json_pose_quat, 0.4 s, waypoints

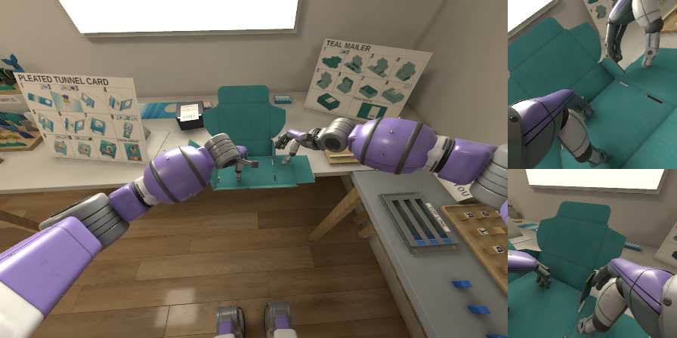R 559 -133 860, -5 46 -89, 99 12 0, 65, tips 15 6 124, 20 86 125, 4 87 126, -12 87 122. L 525 17 819, -5 1 -100, -97 22 5, 67, tips 15 -7 124, 22 -92 125, 4 -86 125, -12 -87 122. Base. Camera 148 -5 1329, 59 -4 -80, -7 -100 0
{"right": {"position": [0.559, -0.133, 0.860], "rotation": [0.179, -0.644, -0.727, -0.160], "gripper": 0.065, "thumb": [0.015, 0.006, 0.124], "index": [0.020, 0.086, 0.125], "middle": [0.004, 0.087, 0.126], "ring": [-0.012, 0.087, 0.122]}, "left": {"position": [0.525, 0.017, 0.819], "rotation": [0.017, 0.624, -0.781, -0.017], "gripper": 0.067, "thumb": [0.015, -0.007, 0.124], "index": [0.022, -0.092, 0.125], "middle": [0.004, -0.086, 0.125], "ring": [-0.012, -0.087, 0.122]}, "base": [0.000, 0.000, 0.000]}

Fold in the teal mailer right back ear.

{"right": {"position": [0.548, -0.104, 0.854], "rotation": [0.181, -0.643, -0.727, -0.160], "thumb": [0.015, 0.007, 0.124], "index": [0.022, 0.087, 0.125], "middle": [0.004, 0.088, 0.125]}, "left": {"position": [0.523, 0.019, 0.806], "rotation": [0.029, 0.623, -0.781, -0.035], "gripper": 0.074, "index": [0.022, -0.095, 0.125], "middle": [0.004, -0.094, 0.126]}}
